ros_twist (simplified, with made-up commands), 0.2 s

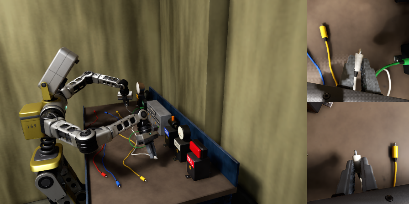R 520 -437 79, 16 -41 -90, -81 -58 12, 12. L 534 328 94, 13 40 -91, 95 -32 0, 12. Base. Camera 256 -1379 699, 27 91 -33, 95 -30 -4

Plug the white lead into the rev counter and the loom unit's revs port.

right_twist: {linear: {x: 0.044, y: 0.036, z: 0.030}, angular: {x: -0.11, y: 0.12, z: 0.54}}
right_gripper: {position: 0.000}
left_twist: {linear: {x: 0.031, y: -0.178, z: -0.002}, angular: {x: -0.03, y: -0.02, z: -0.69}}
left_gripper: {position: 0.000}
cmd_vel: {linear: {x: 0.000, y: 0.000}, angular: {z: 0.00}}
